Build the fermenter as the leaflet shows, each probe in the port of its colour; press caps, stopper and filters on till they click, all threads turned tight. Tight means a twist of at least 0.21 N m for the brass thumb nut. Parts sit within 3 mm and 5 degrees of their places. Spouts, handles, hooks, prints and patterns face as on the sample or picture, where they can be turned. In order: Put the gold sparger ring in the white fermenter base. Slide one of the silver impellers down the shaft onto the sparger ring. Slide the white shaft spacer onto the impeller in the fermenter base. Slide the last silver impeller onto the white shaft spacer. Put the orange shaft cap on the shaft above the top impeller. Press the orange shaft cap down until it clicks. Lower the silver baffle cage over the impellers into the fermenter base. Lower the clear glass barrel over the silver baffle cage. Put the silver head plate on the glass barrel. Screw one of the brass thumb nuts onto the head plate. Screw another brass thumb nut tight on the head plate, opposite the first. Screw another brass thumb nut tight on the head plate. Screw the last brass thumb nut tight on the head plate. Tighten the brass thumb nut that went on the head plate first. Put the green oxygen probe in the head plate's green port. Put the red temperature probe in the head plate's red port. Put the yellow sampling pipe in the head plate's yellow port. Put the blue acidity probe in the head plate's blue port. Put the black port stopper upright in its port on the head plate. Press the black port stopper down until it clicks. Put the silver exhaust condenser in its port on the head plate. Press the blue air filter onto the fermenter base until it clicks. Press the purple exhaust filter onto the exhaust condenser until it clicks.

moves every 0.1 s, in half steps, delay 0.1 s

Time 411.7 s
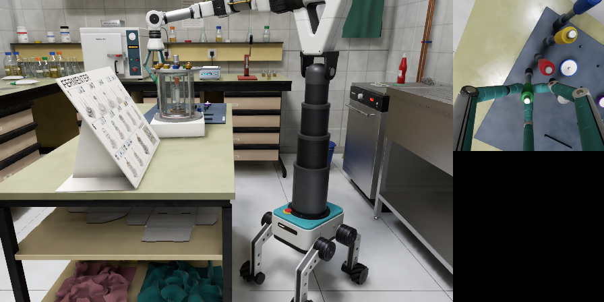C518 R418542692500600500600500499014t500485698i511507698m489506698e503451719

R504482499
R504464499
R504438499t500512496i484489493m516490493
R506416500t500509497i488491494m512492495
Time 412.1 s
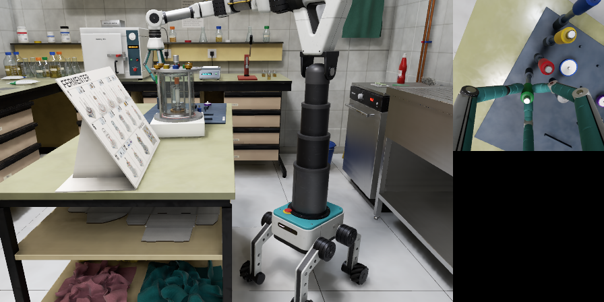C518 R418540692500600500600500499014t500485698i511507698m489506698e503451719

R504402501
R506398497t500512496i485490493m515491494
R512408476501498499500t500514495i483489492m517490492
R523420447500496500500t500516495i480488491m519489492
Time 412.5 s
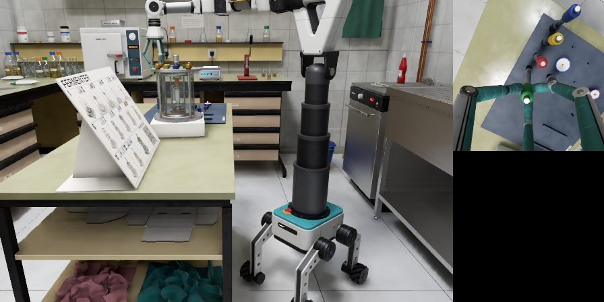C518 R418526692500600499600500499014t500484698i511506698m489506698e504449720

R540426413500492500500
R552426386500492500500m519488491
R559422370500490500500i481487491
R562424362500490500500
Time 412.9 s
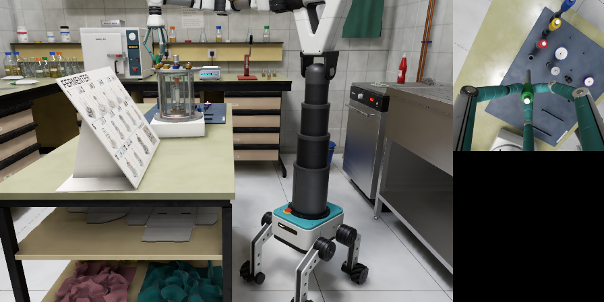C518 R422514681499600499600501502014t500485698i511506698m489506698e504449720

R562424359499490499500
R563426358499490499500
R564426359499490499500
R564426359499490499500
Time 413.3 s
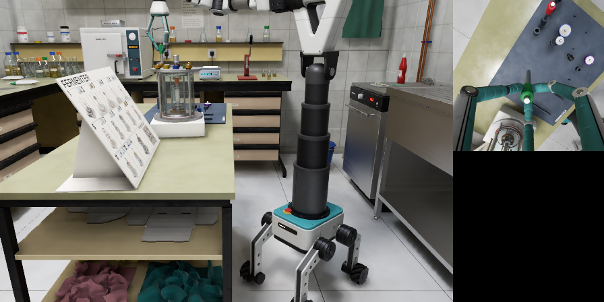C518 R432502658499600499600501507014t500485698i511506698m489506698e499449715

R563426361499490499500
R563426361500492500500
R563428361499490501500
R564428359499490501500
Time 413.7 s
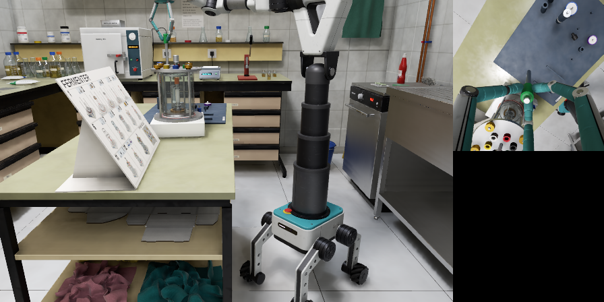C518 R441491635499600499599501513014t500485698i511506698m489506698e489449704

R564428359497490500500m518487492
R564426359499490499500e458440406
R563428358499490499500e469404411
R563426358500490500500e480382414
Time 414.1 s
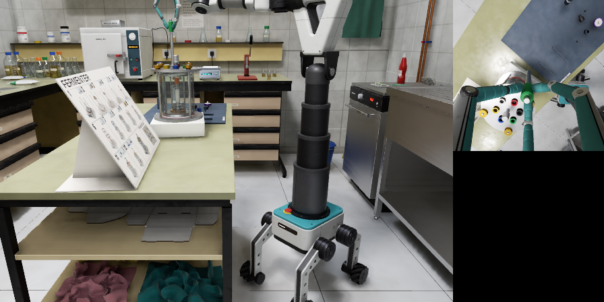C518 R451480612499600498598501518014t500484698i511506698m489506698e479447687

R567428356499490501500e486386405
R566442358499492501500e492404403
R560470366499492501500e494428408
R552498383499492501500e495458419
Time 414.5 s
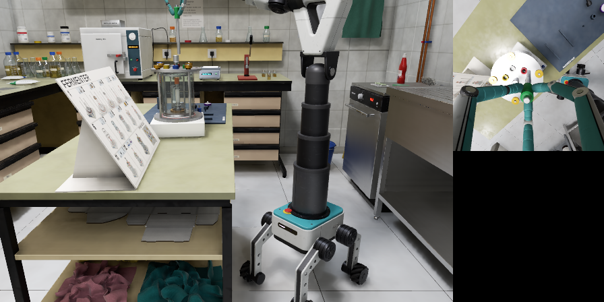C518 R460469589499600498597501524014t500484698i511506698m489506698e476428671

R538522420e494490449
R523532456e494508477
R511526483
hold
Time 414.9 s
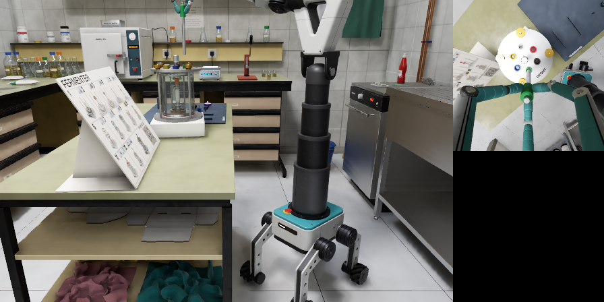C518 R467471573498600498596502527014t500484698i511506698m489506698e475423659

hold
hold
hold
R506506503
R506514503
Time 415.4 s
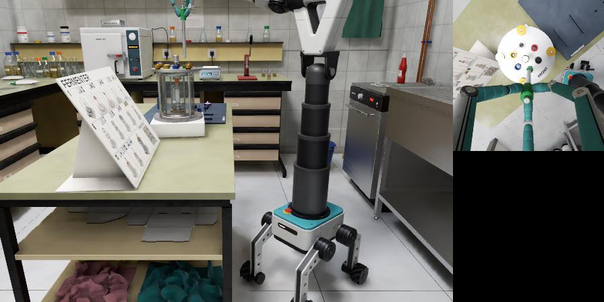C518 R467473573499600498596502527014t500484698i511506698m489506698e475423659

R506524503
R504526501
R506526500
R506524500i481486491m518487491
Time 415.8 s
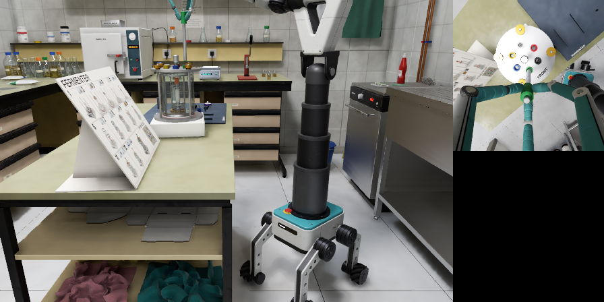C518 R467476573499600498596502527014t500484698i511506698m489506698e475425660

R506522500
R503518500
R503510500
hold
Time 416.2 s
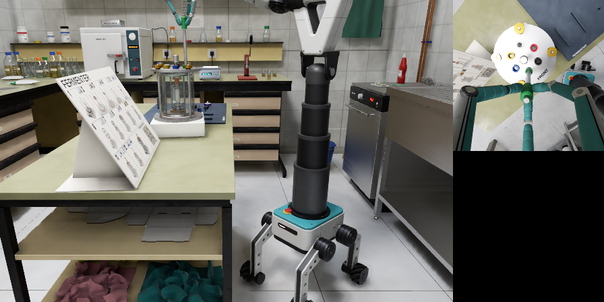C518 R467480573499600498596502527014t500484698i511505698m489505698e474427661

hold
R503516500t500519493i477484488m521485489
R503530500t500523491i473482485m526482486
R503550500t500524491i472481485m527482486
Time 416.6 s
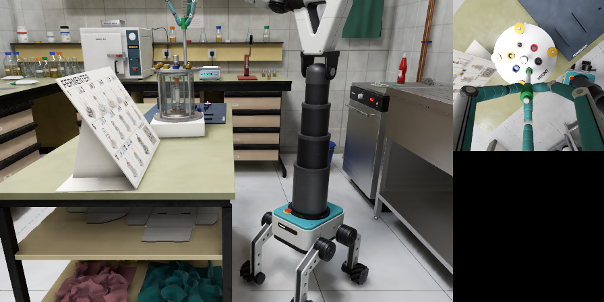C518 R467481573498600497596502527014t500484698i511505698m489505697e474427661

R503568500
R501580501
R501586501
R501586501e496534513
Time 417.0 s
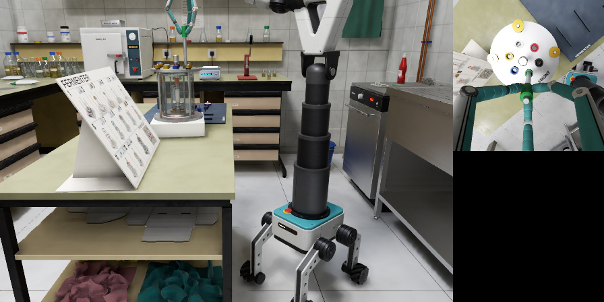C518 R467489573498600497596502527013t500484698i511505697m490505697e474431662

R503586500e497528511
R504582501e497528509
R504576501
R503564500
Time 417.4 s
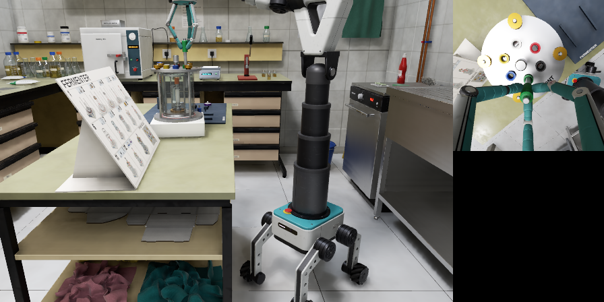C518 R467502573498600497596502527013t500484698i511505697m490505697e473435663

R501552501
R503540500
R504532501
hold
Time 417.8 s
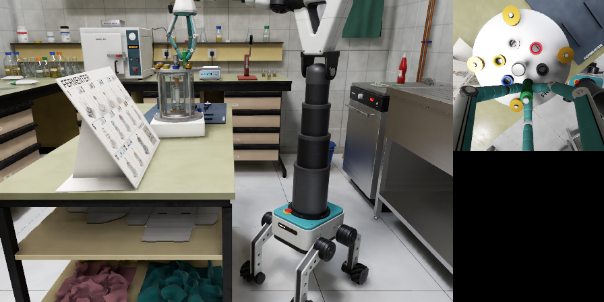C518 R467510573498600497596502527013t500484698i511505697m490505697e473438663

hold
hold
R503502500
R503498500t500518494i480485490m520486490
Rt500506498i493495497m507495497
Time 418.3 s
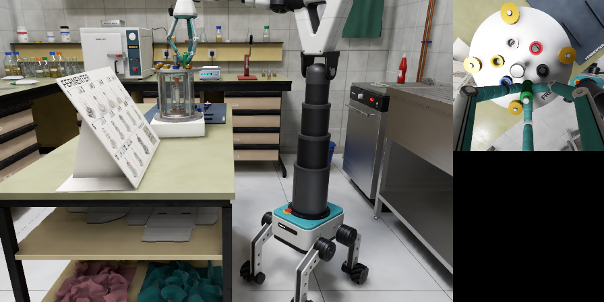C518 R467512573498600497596502527013t500484698i511505697m490505697e472439663

Rt500499500i501500500m499500500
Rt500499500i501501500m499501500
Rt500498500i501501500m499501500
hold
hold
